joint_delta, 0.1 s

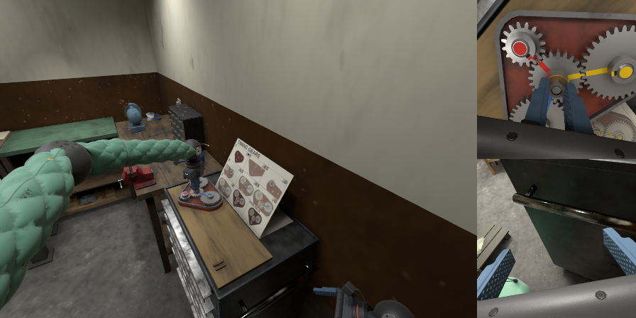R joints -17 28 -1 128 68 -66 128, 515 -203 9, 35 74 -57, 92 -40 4, 110. L joints 88 27 -113 57 -78 70 97, 1009 270 85, 0 0 -100, 94 -35 -1, 18. Torso joints 905. Base. Camera 154 5 730, 87 5 -49, 6 -100 0

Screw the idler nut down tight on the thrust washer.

R500500500499500501499500 L495501511499490505231482
